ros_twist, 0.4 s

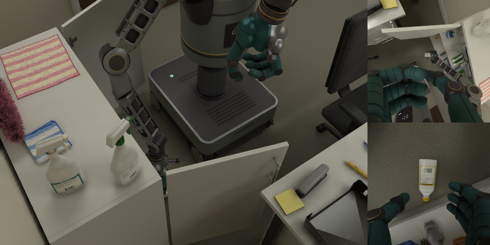R 284 -563 178, -2 -9 -100, 89 -46 2, 114, tips 0 -72 232, 37 70 235, 0 70 235, -37 70 235. L 543 -326 1085, -8 -27 -96, -41 -87 28, 0, tips 0 0 232, 37 -17 173, 0 -17 173, -37 -17 173. Camera 1177 -953 2057, -48 31 -82, 55 84 -1

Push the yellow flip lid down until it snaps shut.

right_twist: {linear: {x: -0.012, y: -0.001, z: -0.043}, angular: {x: 0.16, y: -0.03, z: -0.14}}
right_gripper: {position: 0.115}
right_thumb: {thumb_x: 0.000, thumb_y: 0.000, thumb_z: 0.000}
right_index: {index_x: 0.000, index_y: 0.000, index_z: 0.000}
right_middle: {middle_x: 0.000, middle_y: 0.000, middle_z: 0.000}
right_ring: {ring_x: 0.000, ring_y: 0.000, ring_z: 0.000}
left_twist: {linear: {x: 0.000, y: 0.000, z: 0.000}, angular: {x: 0.00, y: 0.00, z: 0.00}}
left_gripper: {position: 0.000}
left_thumb: {thumb_x: 0.000, thumb_y: 0.000, thumb_z: 0.000}
left_index: {index_x: 0.000, index_y: 0.000, index_z: 0.000}
left_middle: {middle_x: 0.000, middle_y: 0.000, middle_z: 0.000}
left_ring: {ring_x: 0.000, ring_y: 0.000, ring_z: 0.000}
